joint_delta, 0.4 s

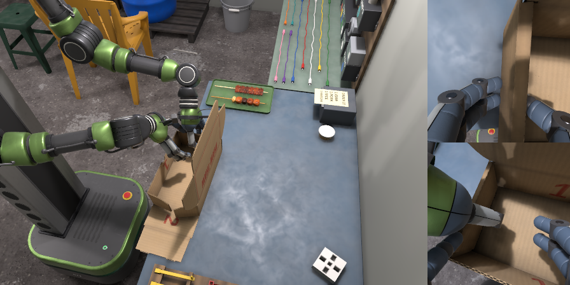R joints -26 2 87 47 -56 69, 530 72 861, 56 23 -80, 33 -94 -5, 85, tips 0 -53 145, 12 50 146, -12 50 147. L joints 0 11 71 47 -78 70, 570 130 801, 25 -10 -96, -11 -99 7, 7, tips 0 21 145, 12 -4 147, -12 -3 147. Torso joints 714. Base. Camera 797 -524 1684, -16 59 -79, 97 22 -4

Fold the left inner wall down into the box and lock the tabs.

R487505480461508515485t500507502i500500500m500500500 L492501502500503508530t500511500i500476499m500475498 T499 B500500500
